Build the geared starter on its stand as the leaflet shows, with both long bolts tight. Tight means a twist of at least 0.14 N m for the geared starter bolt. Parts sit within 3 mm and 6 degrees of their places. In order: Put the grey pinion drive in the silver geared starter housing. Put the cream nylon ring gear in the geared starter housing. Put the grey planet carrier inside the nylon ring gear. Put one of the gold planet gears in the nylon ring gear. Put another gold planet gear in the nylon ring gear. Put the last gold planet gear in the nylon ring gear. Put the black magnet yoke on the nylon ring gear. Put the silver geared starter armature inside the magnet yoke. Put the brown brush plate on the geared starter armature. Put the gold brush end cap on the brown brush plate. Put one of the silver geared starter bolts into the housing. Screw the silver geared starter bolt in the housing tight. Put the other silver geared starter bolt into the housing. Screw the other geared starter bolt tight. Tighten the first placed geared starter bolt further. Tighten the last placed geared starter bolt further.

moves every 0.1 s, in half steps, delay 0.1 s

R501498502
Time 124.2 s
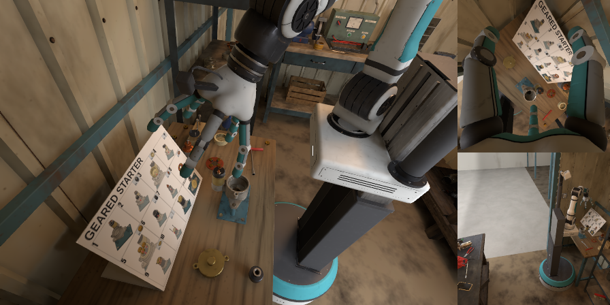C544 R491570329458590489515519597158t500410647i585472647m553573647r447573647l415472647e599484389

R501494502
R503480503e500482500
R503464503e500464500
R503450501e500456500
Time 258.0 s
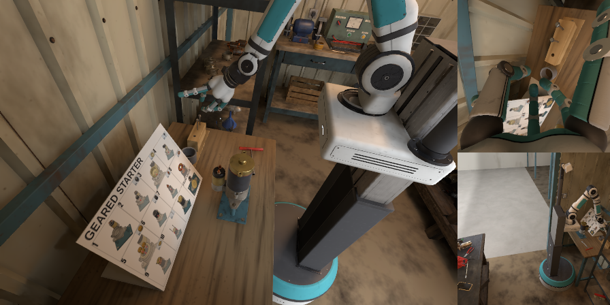C544 R485615436441579520546553429023t500479647i612463629m511515646r489515646l390464632e565475409

R490520523495500483500t500499501m501502501
R484530535494500474500
R479536539492500471500l497499497
R480540541492500469500
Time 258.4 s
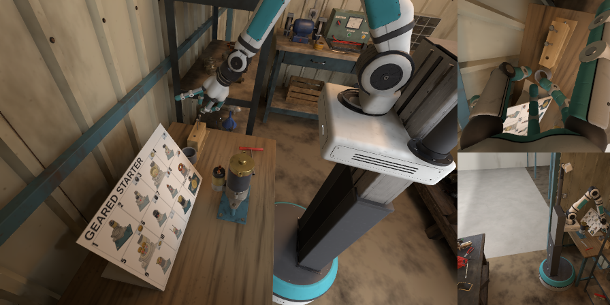C544 R481622442456588516554541427023t500480647i612464630m512516646r488516646l389464631e559480413

R480542541491500467500
R482542540489500468500
R481542538489500468500
R482544535487502469500
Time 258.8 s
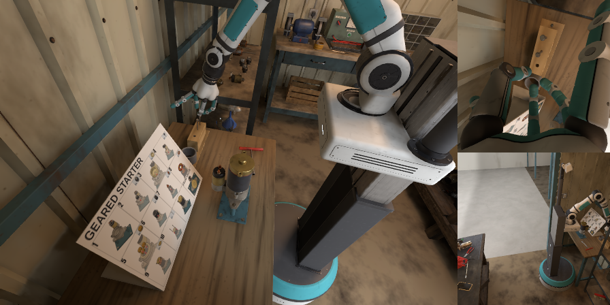C544 R478631449476597510561523424024t500480647i612464630m512516646r488516646l388464630e551488418

R483548533488502470500
R488548524489500474500
R493544516492500480500
R497540508495500489500
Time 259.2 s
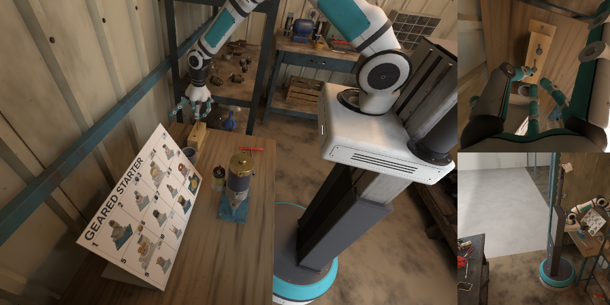C544 R475642455497600501564503423024t500480647i612464630m512516646r488516646l388464630e541502425

R499536503
R503520501
R503506501
hold
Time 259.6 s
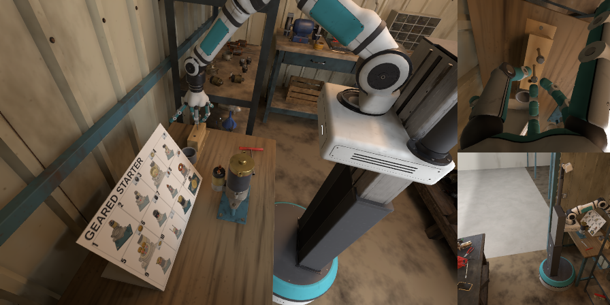C544 R474648456501600500564500423024t500480647i612464630m512516646r488516646l388464630e537510427

R502498499
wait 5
Rt500504500m499498501r501498501l499500499
Rt500505500m498497501r502497501
Rt500505500m497496500r503496500
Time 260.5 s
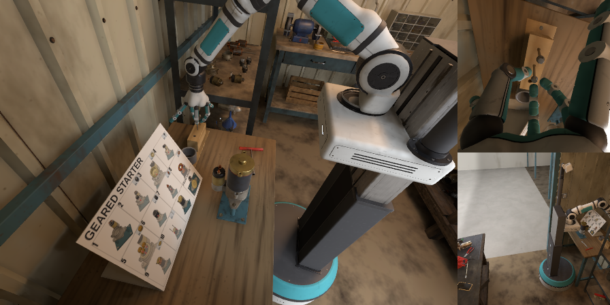C544 R474648455500600500564500423022t500482647i612464630m511516647r488516647l388464630e537509427

Rt500505500m496495500r504495500
Rt500505500m496495500r504495500
Rt500506500m496495500r504495500
Rt500501499m499498499
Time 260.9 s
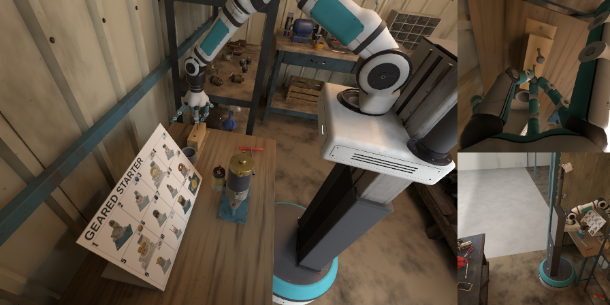C544 R474648455500600500564500423010t500488647i612464630m508511648r492511648l389464631e537509427

R504498498t500505496i500500499m497495496r503496496l499499499
Rt500510493i497501502m494492493r506492493l502500501
Rt500514491i495502505m492490492r507490492l505501504
Rt500513493i494502505m493491494r506492494l506502505
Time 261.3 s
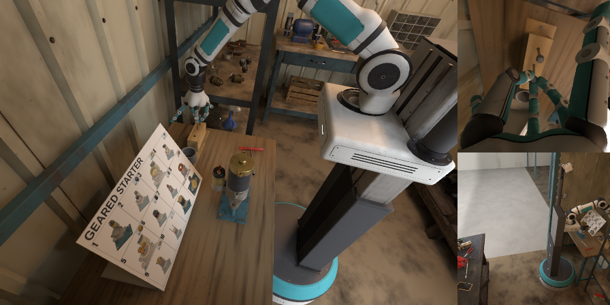C544 R475648455500600500564500423006t500489646i608465634m507509646r493509646l391464632e537509427

Ri495501504l506502505
Ri496501503l506502505
Ri497501502l506502504
Ri497501502m493490493l505502504
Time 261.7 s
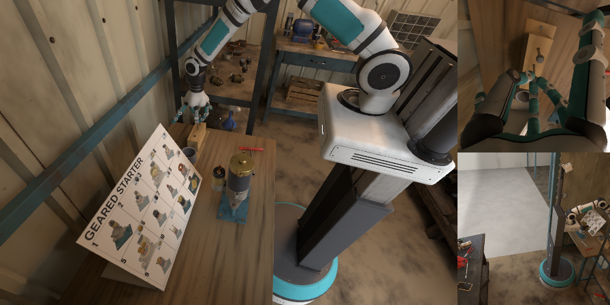C544 R475648455500600500564500423006t500490646i602467638m507510647r494509646l397466638e537509427

Ri503499498l497499498
Ri503499498l497499498
Rm494491495l497499498
Ri503499498l497499498
Rm494491494
Ri503499498l497499498
Rl497499498
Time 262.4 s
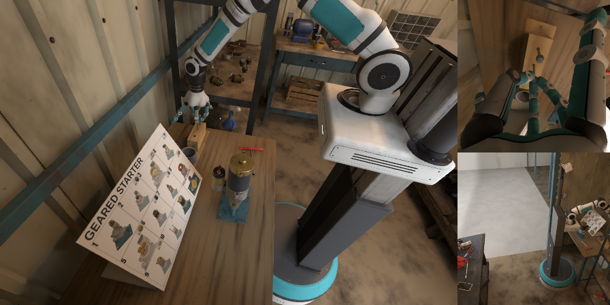C544 R475648455500600500564500423006t500490646i604466637m507509647r494509646l395466636e537509427

hold
hold
hold
R503470501
R503442501
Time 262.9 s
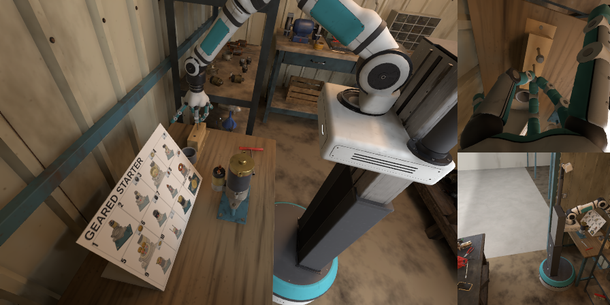C544 R475647455500600500564500423006t500490646i607465635m507509647r494509646l393465634e537509427

R503424501
R503422497
R511422485499494498500
R521424468499488498500
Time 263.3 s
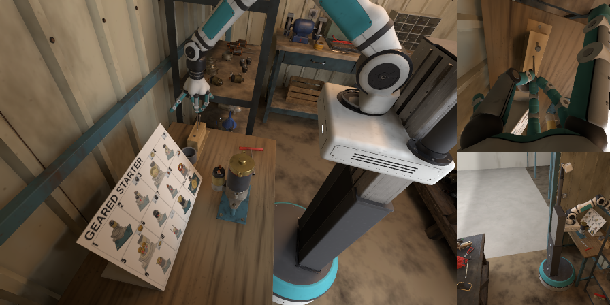C544 R475632455500600500564500423006t500490646i607465635m507509647r494509646l393465634e542500425

R536430446500482500500
R549436428500480500500
R554440420500478500500
R555444417499478498500
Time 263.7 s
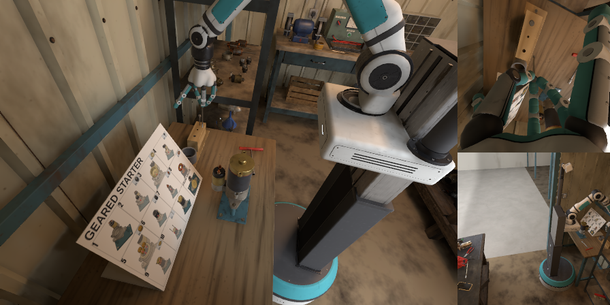C544 R483617442500600501574501432006t500490646i607465635m507509647r494509646l393465634e552487417

R557448416497478499500
R557450416497476499500
R557450416499476498500
R556452415499478498500
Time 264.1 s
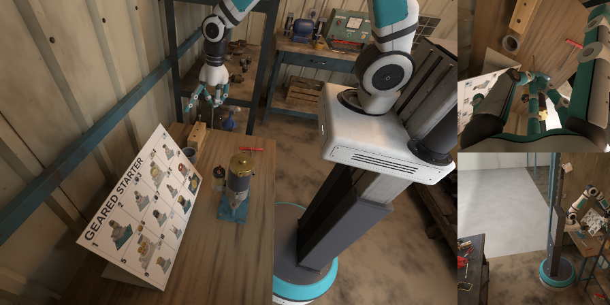C544 R496605421500600501585500448006t500490646i607465635m507509647r494509646l393465634e569473404

R558454414499478498500
R558454414497478499500
R560456413497478499500
R560460413499476498500
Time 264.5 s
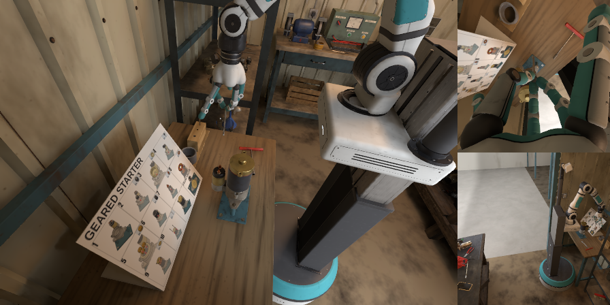C544 R506596405500600500592500461006t500490646i607465635m507509647r494509646l393465634e581467398

R559464411499476498500
R558470414497478499500
R549488428497482499500
R536504446497486499500
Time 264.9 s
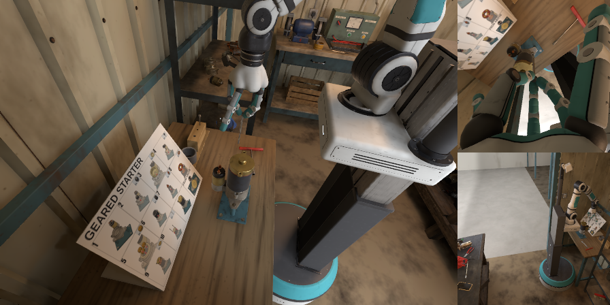C544 R519589386500600501597500477006t500490646i607465635m507509647r494509646l393465634e597464394

R519506473497492499500
R506502493
hold
hold
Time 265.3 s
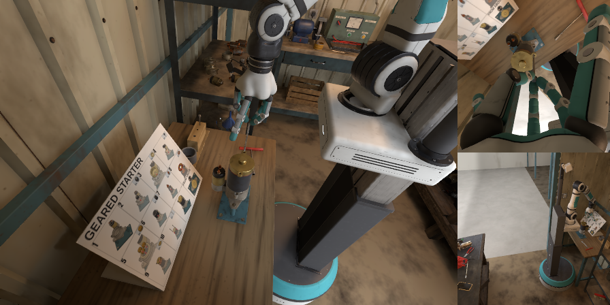C544 R522591381500600500598500482006t500490646i607465635m507509647r494509646l393465634e600463393

hold
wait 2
R502500504
hold
hold
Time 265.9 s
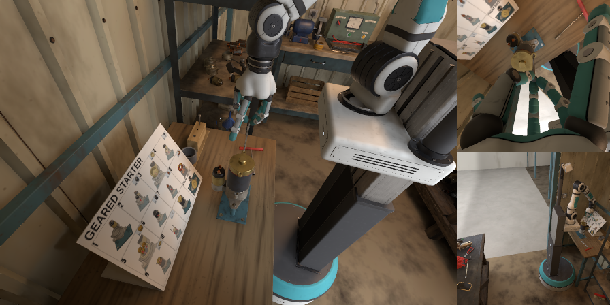C544 R522591381501600500598499482006t500490646i607465635m507509647r494509646l393465634e600464393

hold
R504504500
R506508500
R506512500
R504510500
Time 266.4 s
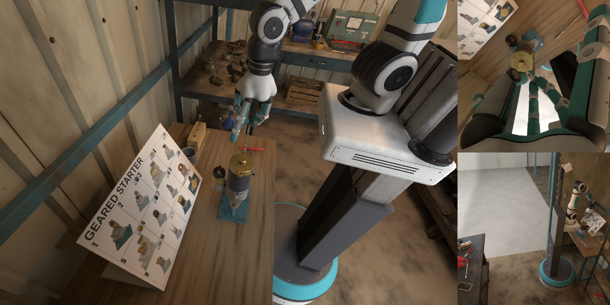C544 R523592380501600500598499482006t500490646i607465635m507509647r494509646l393465634e599464393

R503506501
hold
hold
R501498502
R501502502
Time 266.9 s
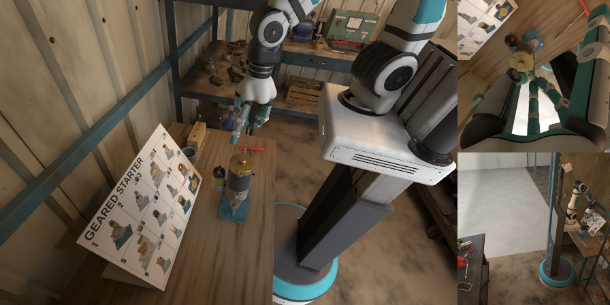C544 R523594380501600500598499482006t500490646i607465635m507509647r494509646l393465634e598464393

R502520504
R502542504
R500556504
R499560503498500501500
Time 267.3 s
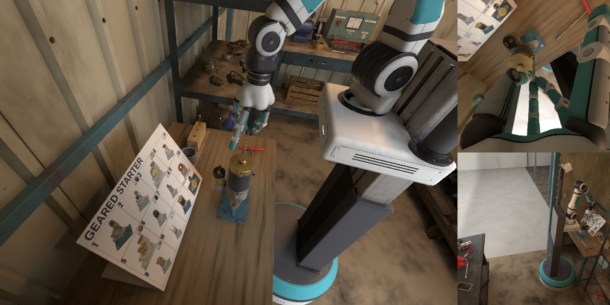C544 R523600380501600500598499482006t500490646i607465635m507509647r494509646l393465634e594464392

R501562502
R502562504
R503556503
R503546501
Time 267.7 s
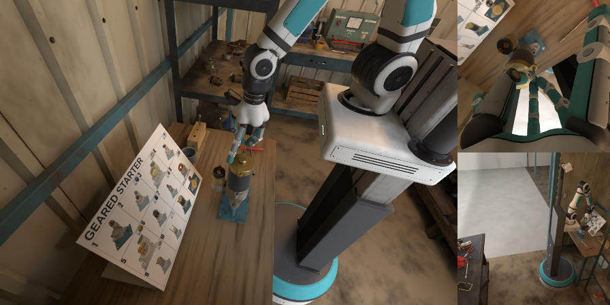C544 R522615381501600499598499482006t500490646i607465635m507509647r494509646l393465634e579468390

R503526501
hold
hold
hold
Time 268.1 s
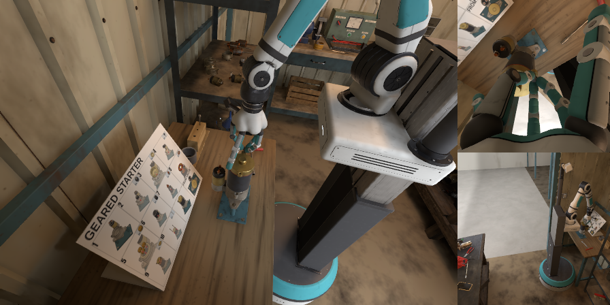C544 R522619381501600499598499482006t500490646i607465635m507509647r494509646l393465634e575469390

R501502502500510500500
R501506502500522500500
R503508501500526500500
R503506501500526500500
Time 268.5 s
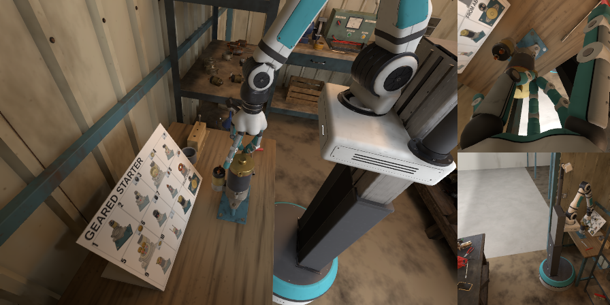C544 R522620381501600499596499472006t500490646i607465635m507509647r494509646l393465634e574470390

R503502501500528500500
R503500501502526499500
hold
R503498501500504500500
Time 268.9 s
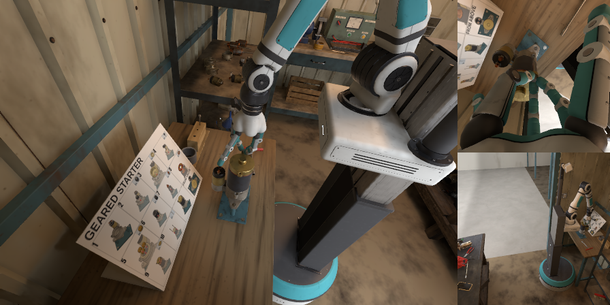C544 R522621381501600500589499454006t500490646i607465635m507509647r493509646l393465634e573470389

hold
hold
R503490503
R503484503
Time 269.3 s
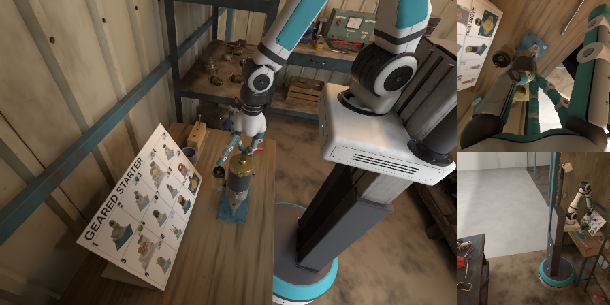C544 R522620381501600500589499454006t500490646i607465635m507509647r493508646l393465634e573470389

R503488501
hold
hold
hold
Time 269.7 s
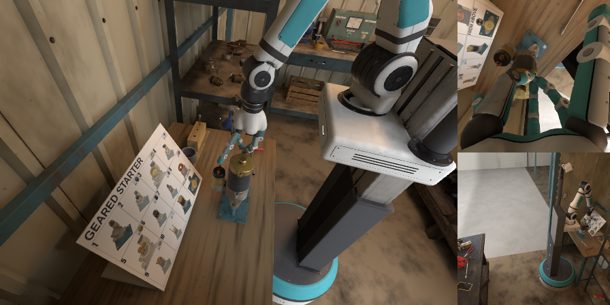C544 R522619381501600500589499454006t500490646i607465635m507509647r493509646l393465634e575469390

R501502502500512500500
R503506501500522500500
R503506501501526502500
R503506501503526501500
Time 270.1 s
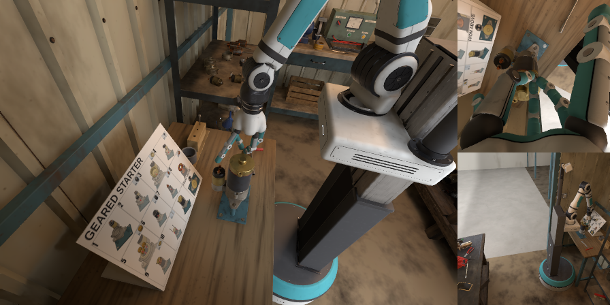C544 R522620381501600500583499445006t500490646i607465635m507509647r493509646l393465634e574470389

R503504501502526499500
R503500501500524500500
R503498503498516501500
hold
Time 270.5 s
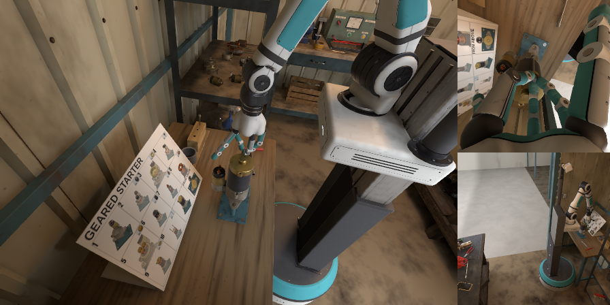C544 R522621380500600500572500430006t500490646i607465635m507509647r493508646l393465634e573470389

hold
R503502501
R503504501
hold
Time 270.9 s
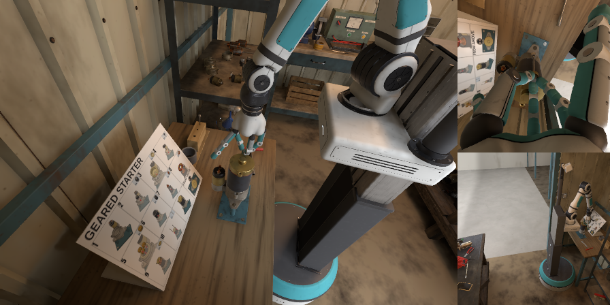C544 R522621381500600500571500430005t500490646i607465635m507509646r493508646l393465634e573470389

R501502502500506500500
R501502502500544500500
R501502502500582500500
R503502503500600500500
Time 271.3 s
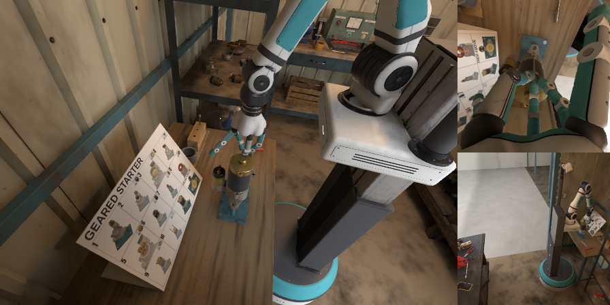C544 R522621380500600500554500416005t500490646i607465635m507509647r494509646l393465634e573470389

R503502503500604500500
R503502501500606500500
R503502501500606500500
R503502501500606500500
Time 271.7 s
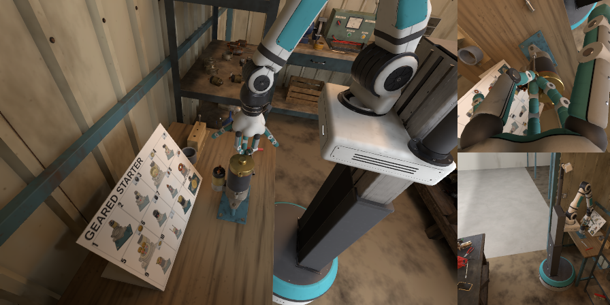C544 R522621381500600500480500402005t500490646i607465635m507509646r494509646l393465634e573470389

R503502501500606500500
R503502501498604501500
R503502501498604501500
R503502501500606500500
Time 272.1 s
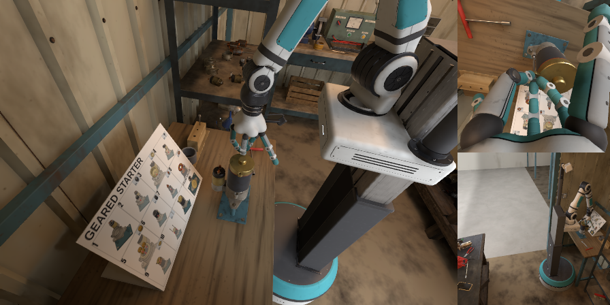C544 R522621381500600500417500445005t500490646i607465635m507509646r494509646l393465634e573470389

R503502501500606500500
R501502502500604500500
R501502502500604500500
R500502500500606500500
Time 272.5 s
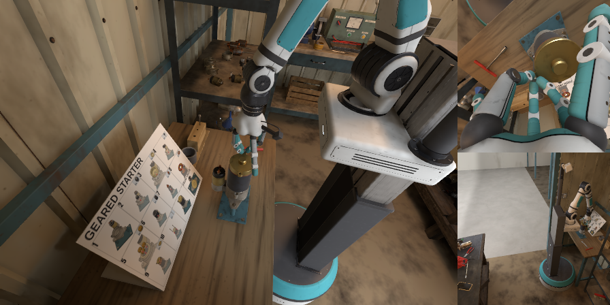C544 R522621381500600500402500519005t500490646i607465635m507509646r494509646l393465634e573470389

R501502502500606500500
R501500502498604501500
R501500502499604503500
R501502502500606500500
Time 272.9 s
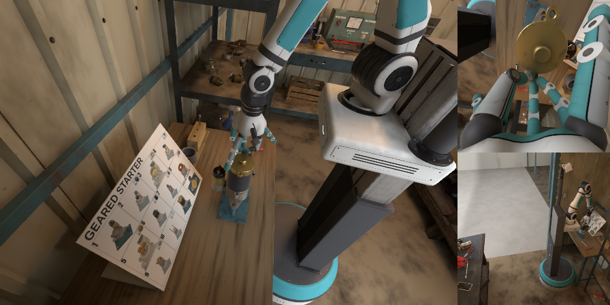C544 R522621381500600500444500583005t500490646i607465635m507509646r494508646l393465634e573470389

R500502500500606500500
R501500502500604500500i503499498l497499498
R501500502500604500500t500509495
R501502502500604500500l497499498
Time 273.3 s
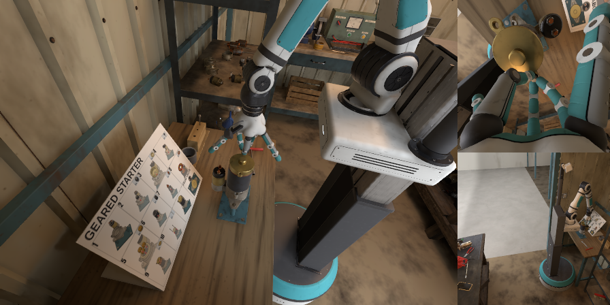C544 R522621380500600500519500598005t500490646i608465633m507509646r494509646l391464633e573470389

R501500502500604500500i503499498l497499498
R501500502500604500500i503499498
R501502502500598500500m495493496l498499498
R501502502501562502500
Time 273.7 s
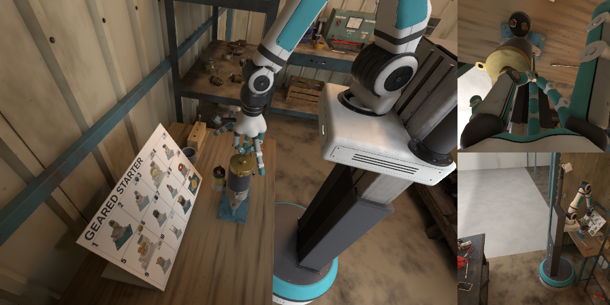C544 R522621380501600500582500557006t500490646i611464631m507509646r494509646l389464631e573471389

hold
R502500504500502500500
hold
hold
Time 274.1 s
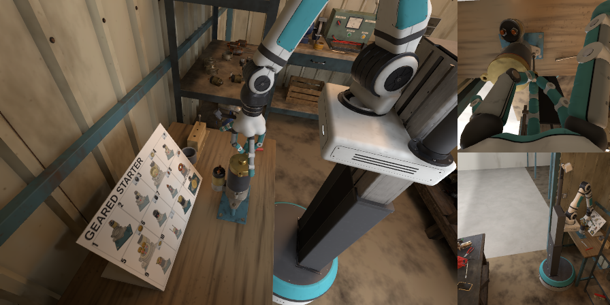C544 R522621380500600500591500541006t500490646i610464632m507509647r494509646l389464631e573470389

Rt500507496i502499498m496495497r504494496l498500498
R501496502t500502499i501500499m499498499r501498499l499500499
Rt500499500i501500500m501500500r500501500l500499500
Rl499499499
Rt500499499m500501499r500501499
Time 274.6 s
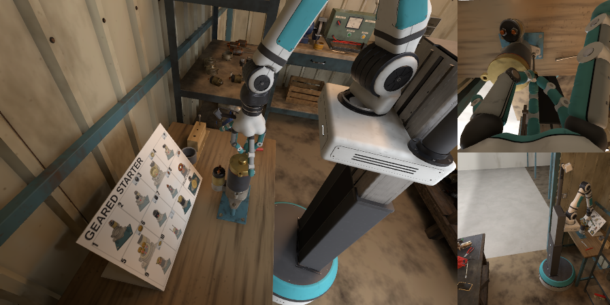C544 R522621381500600500591500541009t500488647i609465633m508510647r493510646l390463632e573470389

Ri500500501m500501499
Rt500497500i500499500m502503500r498502500
Rt500495500i501500499m503504500r497504500
Ri502500499m502503500r497504500l499500499
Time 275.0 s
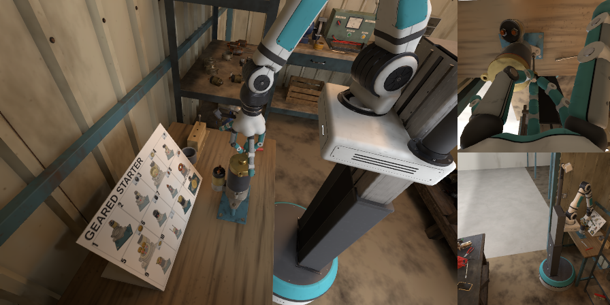C544 R522621381500600500591500541013t500486646i609464632m509512647r492511646l389463631e573470389

Rt500497500i503499497
R503500503500492500500r499501501l498500499
R503500503500456500500i502499498l497500498
R503498501500418500500l498500498
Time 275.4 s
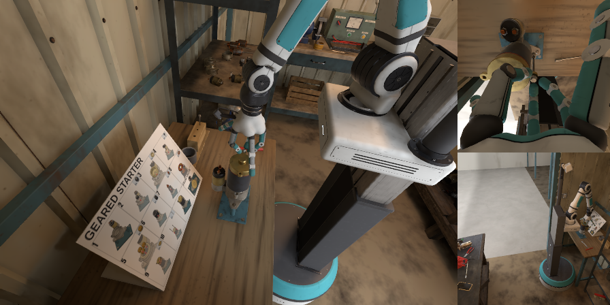C544 R522621381500600500588500547020t500482646i611464630m511514647r489515646l389463631e573470389

R503498501500400500500i501500499
R503498501500398500500l499500499
R503498501500396500500l497499497
R501498502500396500500
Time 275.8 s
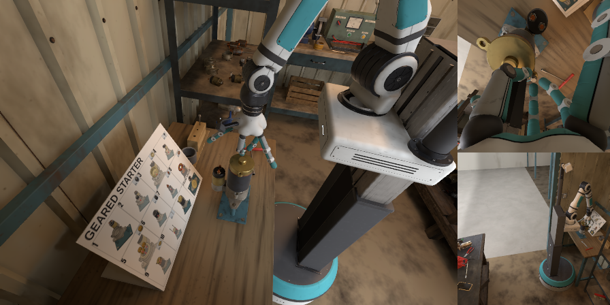C544 R522621381500600500534499594020t500482646i612464630m511514647r489514647l389464631e573470389

R501498502500396500500
R503500501500396500500l498499498
R503500501500396500500
R503498503500396500500
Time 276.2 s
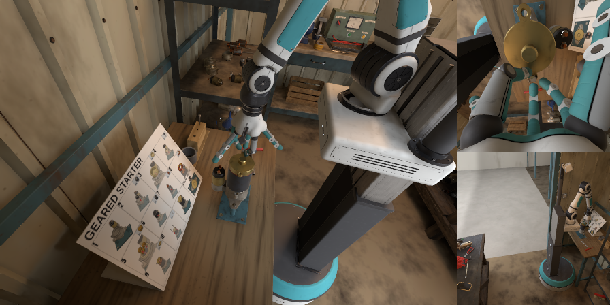C544 R522621380500600501458499591020t500482646i612464629m511514647r489514647l388463630e573470389

R502498504498396501500
R501498502500396500500
R503498501500396500500
R503498501500396500500
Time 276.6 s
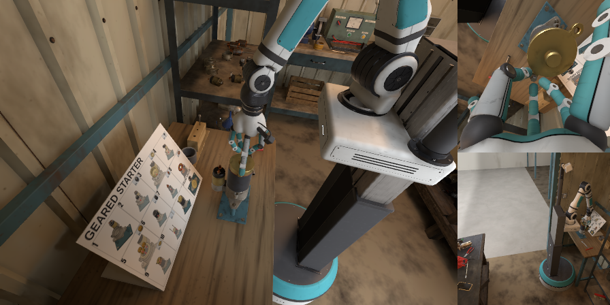C544 R522621381500600500406500534020t500482646i612464629m511514647r489514647l387463629e573470389

R503498501500398500500
R503500501500398500500
R503500501500396500500
R501498502500396500500
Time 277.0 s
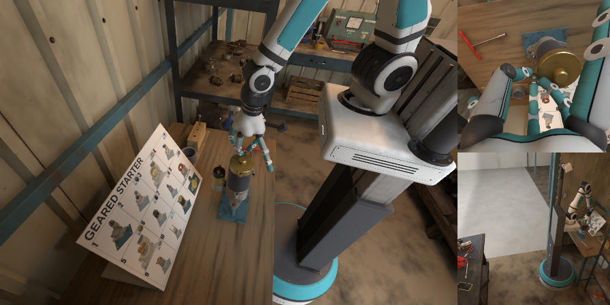C544 R522621381500600500409500459020t500482646i612464629m511514647r489514647l387463629e573470389

R501498502500396500500
R503498501500396500500
R503498501500396500500
R503498501500396500500
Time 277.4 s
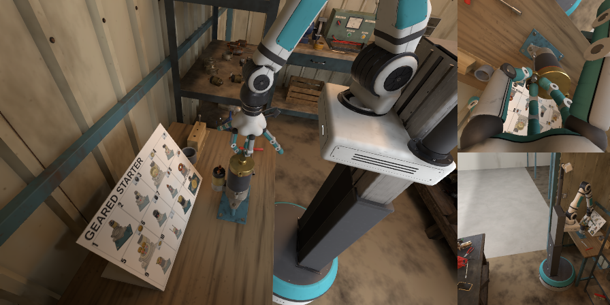C544 R522621381500600500465500407020t500482646i612464629m511514647r489514647l387463629e573470389

R503498503500396500500
R503498501501396502500
R503498501501396502500
R503500501500396500500
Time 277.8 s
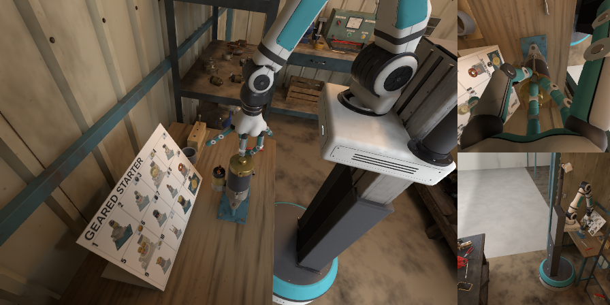C544 R522621381500600500541500409020t500482646i612464629m511514647r489514647l387463629e573470389

R501500502500396500500
R501498502500398500500
R503498501500398500500
R503500501500424500500
